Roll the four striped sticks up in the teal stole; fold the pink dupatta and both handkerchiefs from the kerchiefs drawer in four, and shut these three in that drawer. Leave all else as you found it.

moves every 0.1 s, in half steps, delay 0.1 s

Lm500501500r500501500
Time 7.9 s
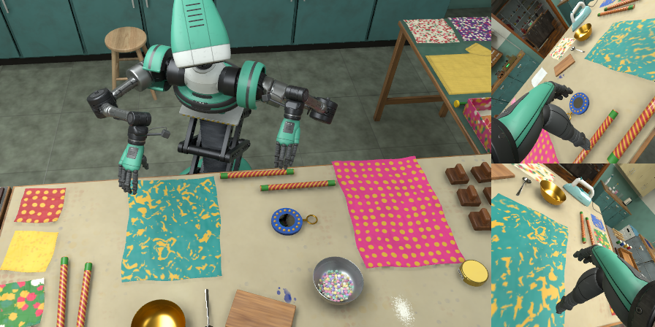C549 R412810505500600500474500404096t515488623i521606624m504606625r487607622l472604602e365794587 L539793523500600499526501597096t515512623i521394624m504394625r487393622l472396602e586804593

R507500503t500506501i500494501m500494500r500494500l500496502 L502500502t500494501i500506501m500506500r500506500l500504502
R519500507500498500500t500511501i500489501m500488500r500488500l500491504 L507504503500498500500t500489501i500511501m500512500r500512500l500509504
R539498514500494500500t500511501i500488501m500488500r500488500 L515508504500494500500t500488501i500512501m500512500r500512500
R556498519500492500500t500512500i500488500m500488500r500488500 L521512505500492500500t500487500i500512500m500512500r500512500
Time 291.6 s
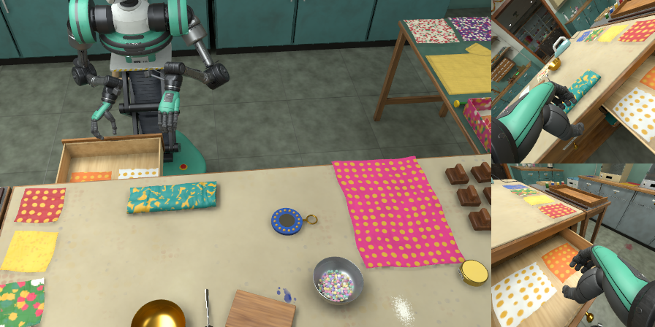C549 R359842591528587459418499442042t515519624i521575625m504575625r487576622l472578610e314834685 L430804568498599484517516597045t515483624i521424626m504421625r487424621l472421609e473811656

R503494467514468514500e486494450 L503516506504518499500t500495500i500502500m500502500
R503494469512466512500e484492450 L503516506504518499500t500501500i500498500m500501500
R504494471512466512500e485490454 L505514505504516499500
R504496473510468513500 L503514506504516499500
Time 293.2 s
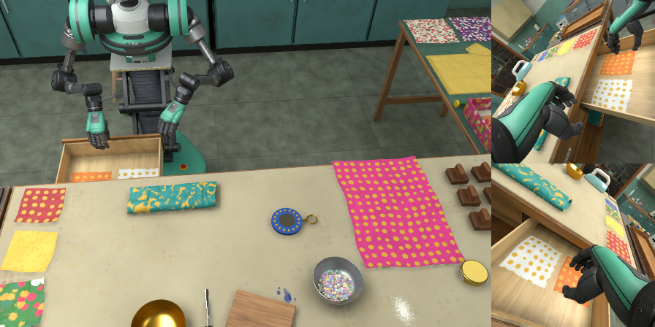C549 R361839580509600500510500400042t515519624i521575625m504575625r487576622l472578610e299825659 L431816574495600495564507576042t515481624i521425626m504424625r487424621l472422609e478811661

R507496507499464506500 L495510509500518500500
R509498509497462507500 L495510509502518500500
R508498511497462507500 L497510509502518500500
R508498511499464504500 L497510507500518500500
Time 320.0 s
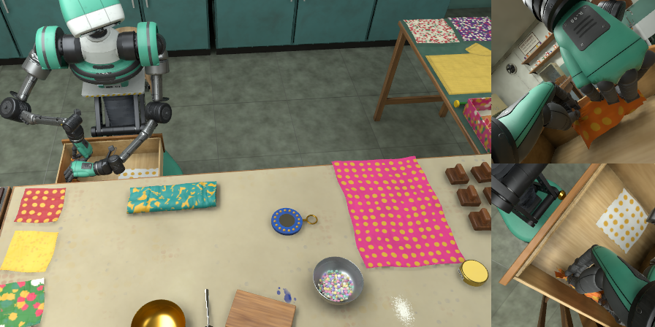C549 R323865578436577493576564508000t514542623i523550626m504550625r487547621l473549609e261825610 L325864549436576493576565508000t518457623i523446626m504453623r487453621l472450610e409840627

R502504500500500502500 L502504502
R504508501 L504508501
R509514503500500502500 L508514501500500502500i496520491
R511518502499500504500 L511518502501500504500
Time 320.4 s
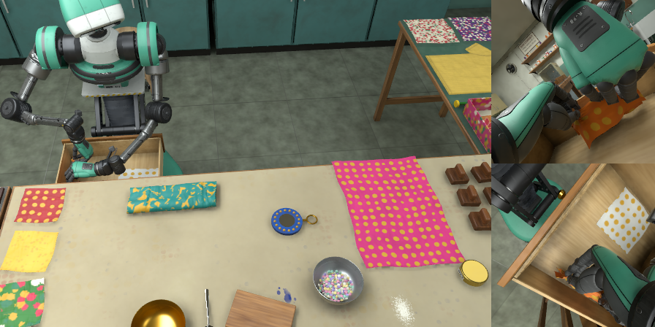C549 R323866578436576493576565508000t514542623i523550626m504550625r487547621l473549609e262825610 L326865549436576493576565508000t518457623i523446626m504453623r487453621l472450610e409841627

R512520502 L512520502501500504500
R514520502498500502500 L514520502499500504500
R517520503 L515520504
R517518503 L517520503500500500500
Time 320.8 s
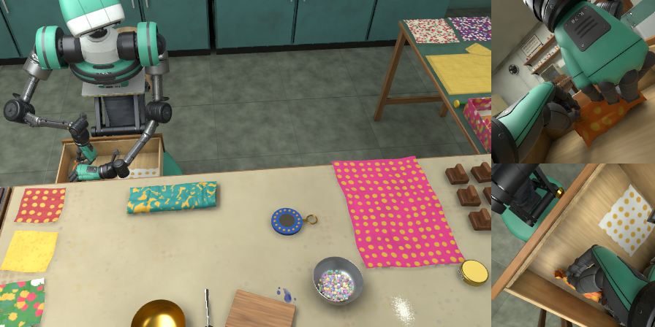C549 R326870578434574493574567508000t514542623i523550626m504550625r487547621l473549609e264827609 L329869549433574493574567508000t518457623i523446626m504453623r487453621l472450610e409841628

R517518503 L518518501
R518518501502500498500 L518516501500500498500
R520516501501500496500 L519514503501500496500
R519514503499500494500 L519514503501500494500
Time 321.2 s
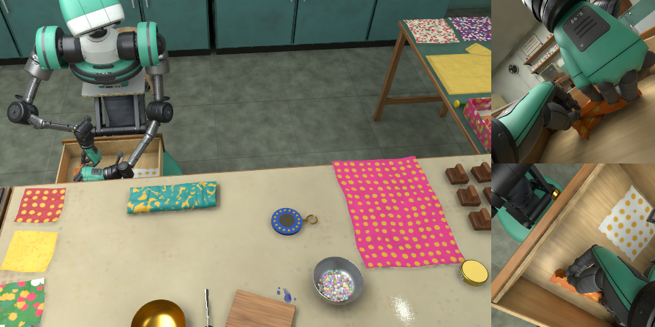C549 R330874579434575493575566508000t514542623i523550626m504550625r487547621l473549609e268829609 L333874550434575493574566508000t518457623i523446626m504453623r487453621l472450610e410842629

R521512505499500494500 L519514503501500494500
R521512505501500494500 L521512503501500494500
R521512503501500494500 L521512503501500494500
R521512503501500492500 L521512503501502492500
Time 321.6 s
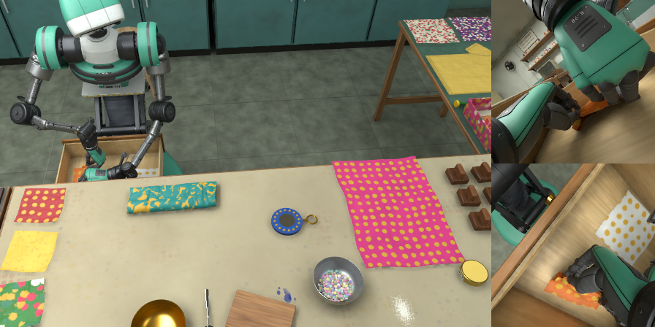C549 R334877579438578493577563508000t514542623i523550626m504550625r487547621l473549609e270830609 L337876550438578493577563509000t518457623i523446626m504453623r487453621l472450610e413842630

R521510503500500490500 L521510503500502490500
R521508503502500488500 L523508502500500490500
R523508502502500486500 L521508503502498488500
R523508502502500486500 L521508503502500486500
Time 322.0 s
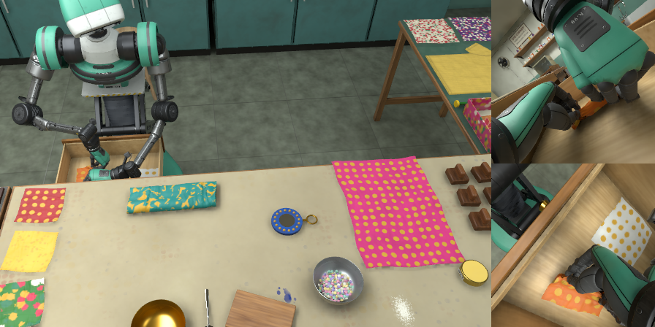C549 R339880580444583494582556509000t514542623i523550625m504550625r487547621l473549609e271832610 L342879551444582494582557509000t518457623i523446626m504453623r487453621l472450610e416842630

R521506503502500486500 L523506502501500484500
R521506503501500484500 L523506502501500484500
R521506503501500484500 L523506502502500486500
R521504505501500484500 L521504505502500486500
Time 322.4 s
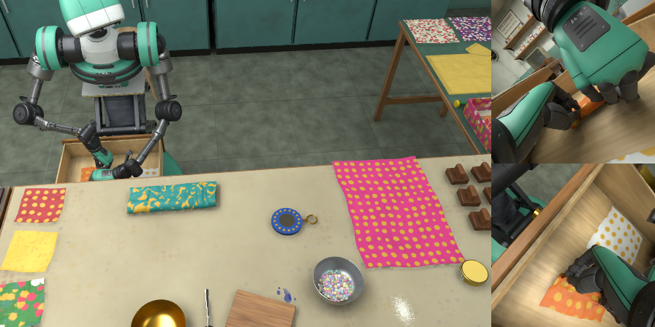C549 R345882580454589495588546510000t514542623i523550625m504550625r487547621l473549609e271833612 L347881551454588495588547510000t518457623i523446626m504453623r487453621l472450610e420841630

R523504502502500486500 L521504505502500486500
R521502503502500486500 L521502503502500486500e521490495
R515502504502500488500 L516502501502500488500
R511502502501500492500 L510500500501500492500
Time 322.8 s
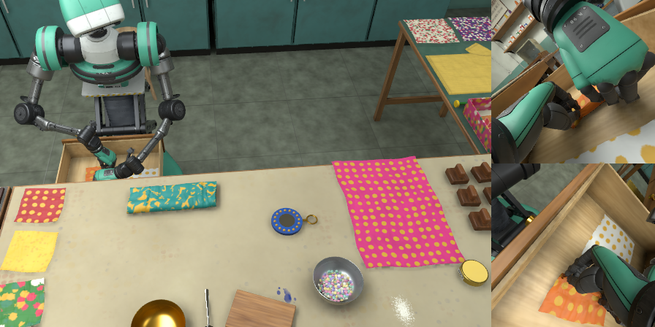C549 R350883581464593496593536510000t514542623i523550625m504550625r487547621l473549609e271834614 L352882552463593496592537511000t518457623i523446626m504453623r487453621l472450610e424840630

L504500501501500496500
hold
hold
R500498500500500498500t504527486i496484492 Li496520491
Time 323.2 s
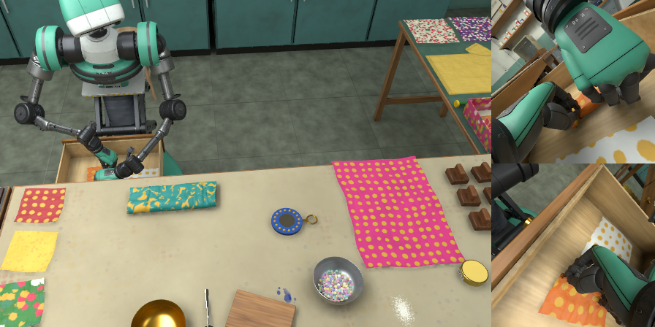C549 R351883581466594496593534510000t514542623i523550625m504550625r487547621l473549609e271835615 L353882552466594497593534511000t518457623i523446626m504453623r487453621l472450610e425839629

Rt503519492i497491496m500497498r500504501l499504501 L502498500500500498500t500484493i497513495m500498500r500496501l500496500
R502498502501500496500t502501498i498507500m500507499r500511501l498513501 L504498501499500496500t498501499i498499498m500489502r500489501l499490500
R504500501501500494500t501488501i499508499m500512500r500518501l499515500 L504498501501500494500t498514501i499488500m500488501r500485501l500485500
R506500501501500492500t502484502i499513500m500513501r500513500l501514499 L504498501501500492500t498517502i499487500m500485502r501490499
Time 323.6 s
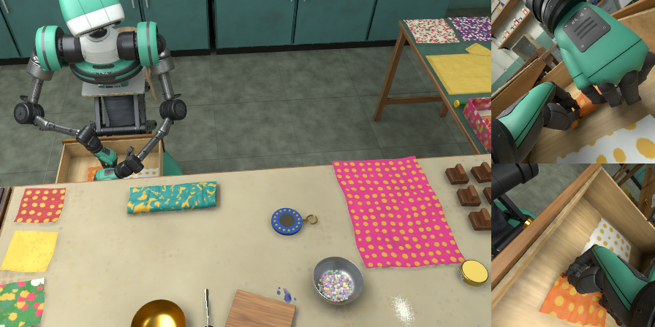C549 R351883581468595496594532510000t514542622i522554626m504555624r487555622l471557610e270835615 L354882552468595497594532511000t516457622i522444626m504447624r487445622l471444610e426839629

R506498501501500492500t501486502i499512500m500509501r501508499l502507499 L506498501500500490500i499491499m500489501r500492499
R508498501502500489500t500494500i500507500m500504500l501504500 L508500501502500489500t499505501i500498499m500494501l501496500
R508498501502500488500t500499500i500502500r500501500 L508500501502500488500t500501500
R506500501502500488500 L508500501502500488500i500501500
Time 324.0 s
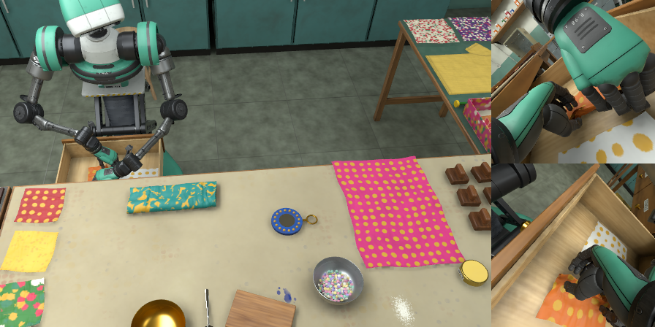C549 R353883581475597497596525511024t515527624i521566625m504566625r488566621l473567609e269835616 L355882552475597498596525511023t515472624i521434625m504434625r487435621l472434610e427838628

R509500503502500488500m500499500 L510498500500500488500
R512500502500500488500 L512500502500500488500
R514500502500500488500 L515500504502500488500
R519500503502500488500 L519500503502500489500
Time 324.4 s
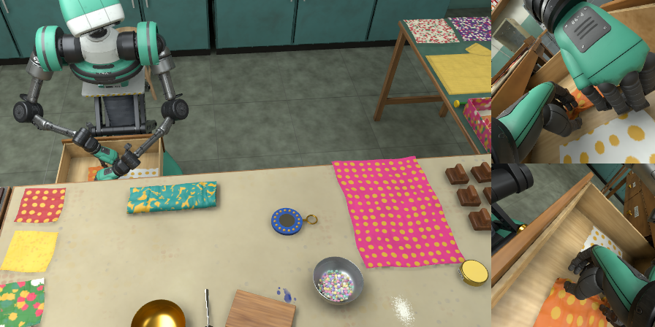C549 R356883582484599498598516511023t515528624i521566625m504565625r487566622l473568609e268836618 L358882553484599498598516511022t515472624i521435625m504434625r487435621l473433610e428837627

R521500503502500489500 L520500501500500490500
R519500503501500492500 L519500503501502492500
R516500501501500494500 L515500504501502494500
R512500502 L511500502501500496500
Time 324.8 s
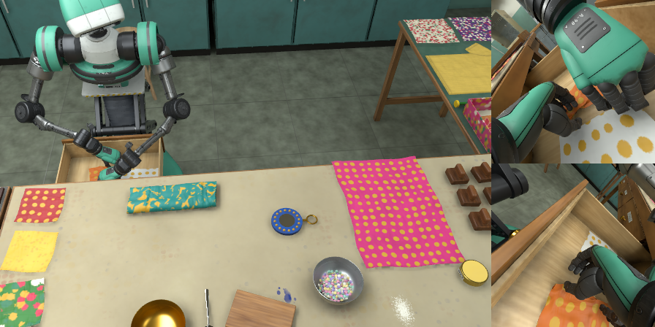C549 R360883582491600499599509511023t515528624i521566625m504565625r487566622l473568609e269837619 L363882553491600499599509511022t515472624i521435625m504434625r487435621l473433610e430836626

R508500501500500498500 L508500501
hold
hold
hold
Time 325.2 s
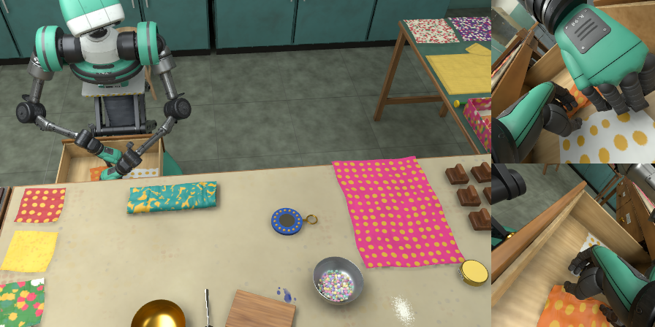C549 R361883582493600499599507511023t515528624i521566625m504565625r487566622l473568609e270837620 L364882553493600499599507511022t515472624i521435625m504434625r487435621l473433610e431835626

R500490500500500498500t500495500i500505500m500506500r500506500l500506500 L500494500500500498500t500506500i500494500m500494500r500493500l500493500
R500478500499502496500t500491500i500509500m500510500r500510500l500509500 L500486502t500509500i500491500m500491500r500490500l500490500
R498464500501504496500l500508500 L502478502502500498500
R498454498501506496500 L504472501501500496500
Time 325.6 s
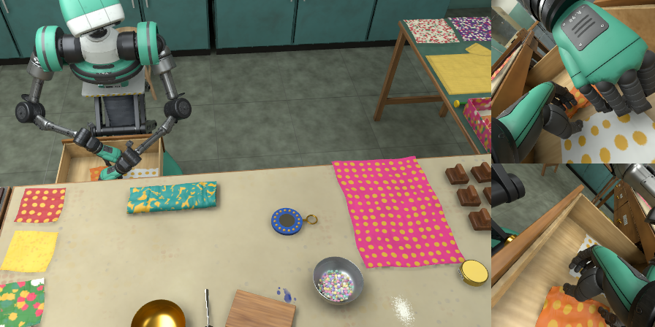C549 R361880582495600499599505510036t515522624i521572625m504572625r487573622l473575609e269837620 L364880554494600499599507511036t515479624i521428625m504428625r487427621l473425610e431835626

R495448495499516496500 L505468503
R491452491499526496500 L507468505500500498500
R486460490501532496500 L509470505500500498500
R484470488501534496500 L511470504501500496500
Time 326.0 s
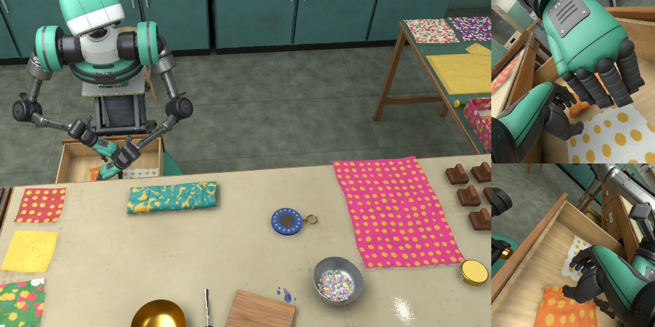C549 R360870581498600500600502496041t515519624i521575625m504575625r487576622l473577609e266836620 L366874554496600500599504511040t515481624i521426625m504425625r487425621l473423610e433834626

R480478489500536498500 L515470506
R480482489498538500500 L517472505
R480484489500538500500 L519474505500500498500
R480488491500536500500 L519474507
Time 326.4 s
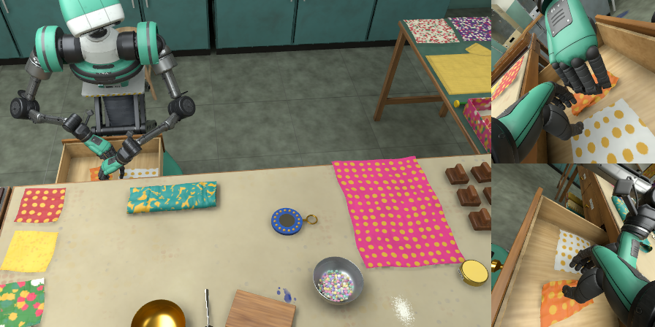C549 R356865578499600500595500468041t515519624i521575625m504575625r487576622l473577609e262836624 L369868555498600500599502511040t515481624i521426625m504425625r487425621l473423610e436832626

R482490489500536500500 L521476507
R484494488500536500500 L523478506502500498500
R486496488498536500500 L525480506
R488498488498536500500 L525480506
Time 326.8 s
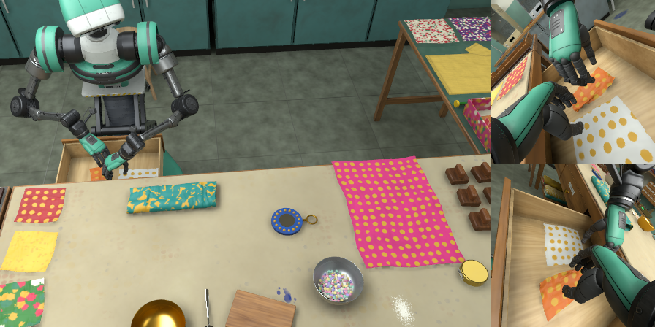C549 R352863576500600500583500444041t515519624i521575625m504575625r487576622l473577609e261836628 L374863557499600500599501511040t515481624i521426625m504425625r487425621l473423610e440831626

R490498487500536500500 L526482508
R490498485500536500500 L528484508
R489500483500536500500 L530486507
R491500483500536500500 L528486508
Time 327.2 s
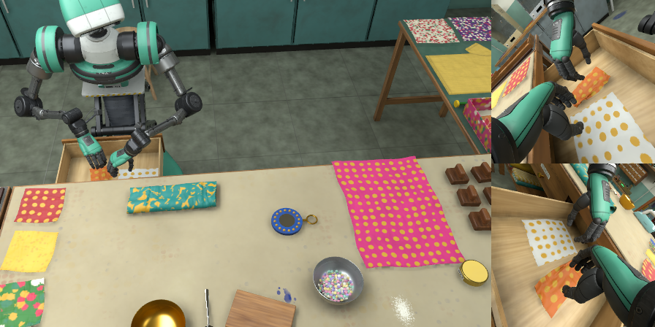C549 R349863573501600500564500423041t515519624i521575625m504575625r487576622l473577609e263839631 L380859558499600500599501511040t515481624i521426625m504425625r487425621l473423610e444829628

R493500481498538500500 L530488507500500498500
R495498481498536500500 L530488507
R495500483500534502500 L530490507
R495500483500532502500 L528492508
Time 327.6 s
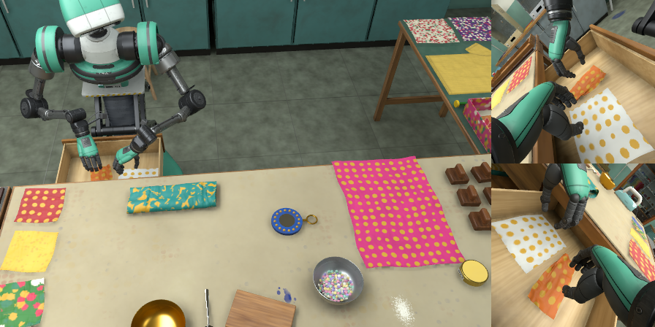C549 R348863569501600499541499409041t515519624i521575625m504575625r487576622l473577609e268842633 L386856560500600500599500511040t515481624i521426625m504425625r487425621l473423610e448828630

R498500486500526500500 L521494505
R498498490500518500500 L513496504
L507498503
hold
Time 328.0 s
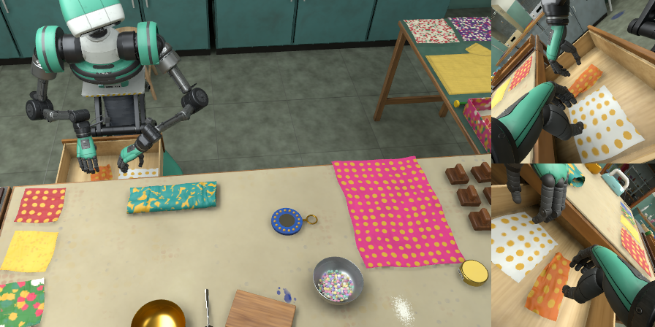C549 R347863566500600500525500403041t515519624i521575625m504575625r487576622l473577609e273844633 L390855561500600500599500511040t515481624i521426625m504425625r487425621l473423610e450827632

hold
R504508497t500498500i500502500m500502500r500502500l500502500
R507518495t500497500l500503500
R509528494500498500500i500502500m500502500l500502500
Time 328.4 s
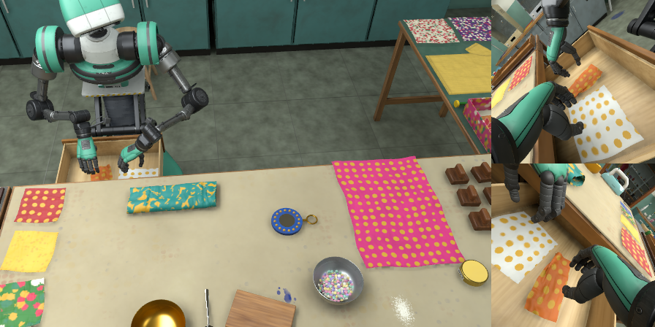C549 R347864565500600500525500403043t515518624i521576625m504576625r487577622l472578609e274844633 L390855561500600500599500511040t515481624i521426625m504425625r487425621l473423610e450827632

R511536494
R509544494
R507548495
R506546497
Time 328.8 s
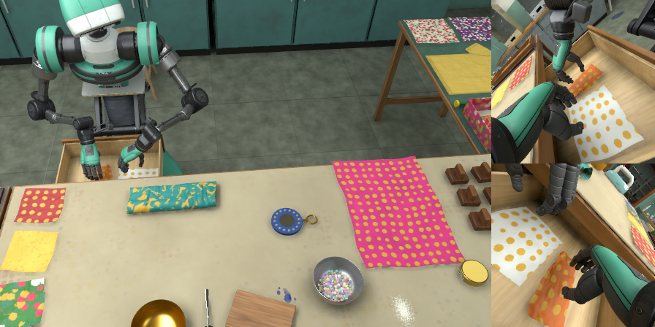C549 R349872564500600500526500403046t515516624i521577625m504577625r487578622l472580609e274845634 L390855561500600500599500511040t515481624i521426625m504425625r487425621l473423610e450827632

R502542500
R500534502
R500524502 L500500500
R500510500
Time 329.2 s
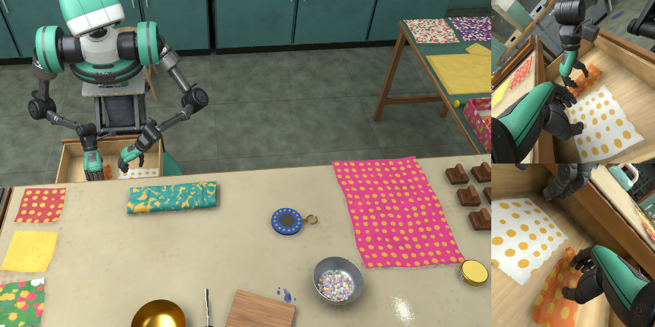C549 R350881564500600500526500403046t515516624i521577625m504577625r487578622l472580609e275846636 L390855561500600500599500511040t515481624i521426625m504425625r487425621l473423610e450827632

hold
hold
R500504500
R500508500
R500510500
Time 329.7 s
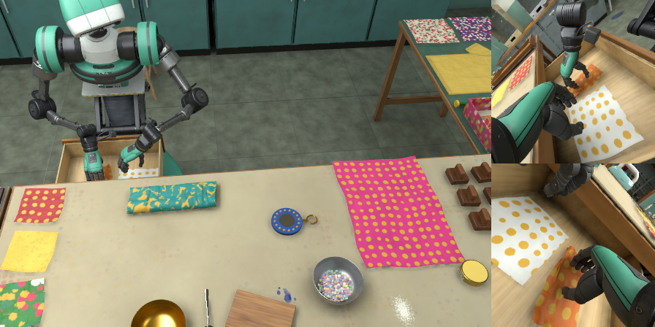C549 R350882564500600500526500403046t515516624i521577625m504577625r487578622l472580609e275846637 L390856561500600500599500511040t515481624i521426625m504425625r487425621l473423610e450827632

R500510500
R500510500
R500510500
hold
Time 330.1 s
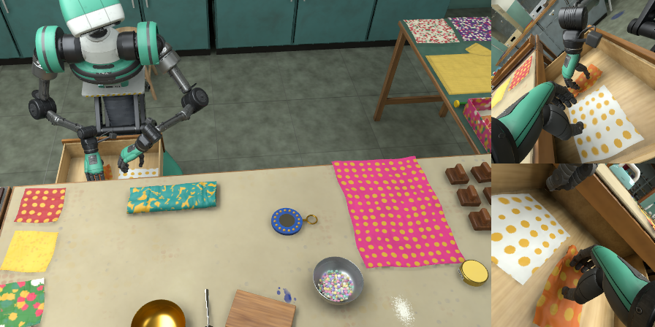C549 R350885564500600500526500403046t515516624i521577625m504577625r487578622l472580609e275846637 L390856561500600500599500511040t515481624i521426625m504425625r487425621l473423610e450827632

hold
hold
R498506502t500506500i500495500m500496500r500495500l500496500
R499506504
Ri500495500m500496500r500495500l500496500
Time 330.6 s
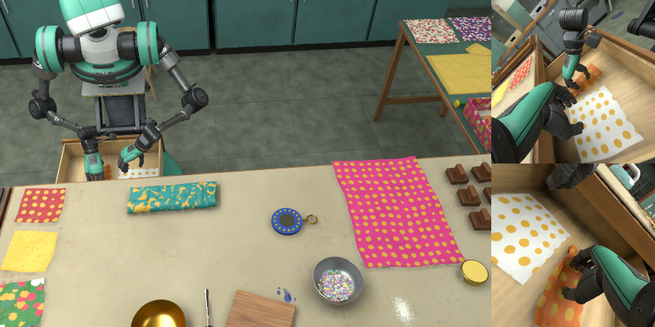C549 R350885564500600499526499403043t515517624i521575625m504575625r487575622l472577609e275846637 L390856561500600500599500511040t515481624i521426625m504425625r487425621l473423610e450827632

Rt500505500i500495500m500496500r500495500l500496500
Ri500495500m500496500r500495500l500496500
Rt500505500i500495500m500496500r500495500l500496500
Rt501505500i500495500m500496500r500495500l500495500
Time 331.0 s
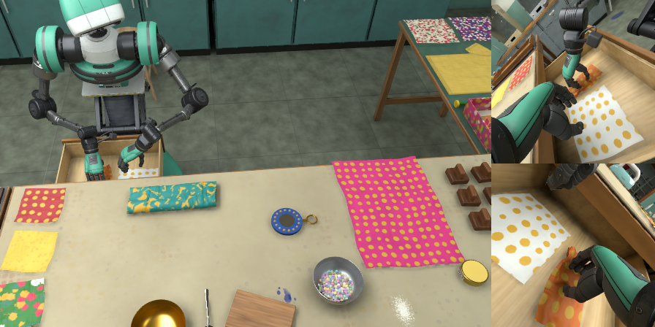C549 R350885564500600500526500403034t514520625i521569625m504570625r487568622l472572609e275846638 L390855561500600500599500511040t515481624i521426625m504425625r487425621l473423610e450827632

Rt501506500i500495500m500496500r500495500l500495500
Rt501506500i500495500m500496500r500495500l500495500
Rt500506500i500494500m500496501r500495500l500494500
Rt500507500i500494500m500496501r500494500l500494500
